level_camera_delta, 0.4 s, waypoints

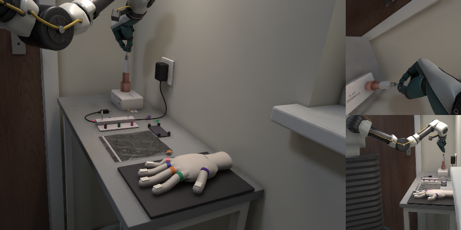R -148 144 1048, 18 91 38, -81 -8 58, 0, tips 15 38 124, 16 55 125, 7 44 65, -10 42 58, -22 41 53. Base. Camera 345, 3 34 94, 100 -9 0

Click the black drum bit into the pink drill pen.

R500506500t501504499i500497499m500500501r500500502l501499502 B500500500
